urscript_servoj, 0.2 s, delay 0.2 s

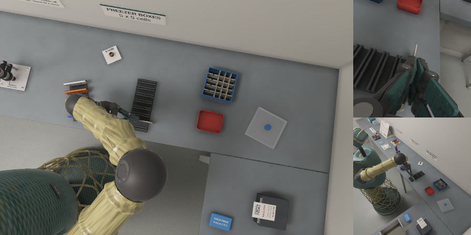R joints 118 -8 57 118 85 95 165, 556 87 868, 55 -55 -63, -72 -70 -1, 1. Torso joints 573. Camera 625 -121 1907, 8 10 -99, 82 -57 1
servoj([2.0516, -0.1310, 0.9886, 2.0681, 1.4783, 1.6590, 2.8809])
rq_move(253)
set_torso([0.573])

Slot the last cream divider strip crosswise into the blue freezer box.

servoj([2.0986, -0.1049, 1.0279, 2.0809, 1.5135, 1.6737, 2.8458])
rq_move(255)
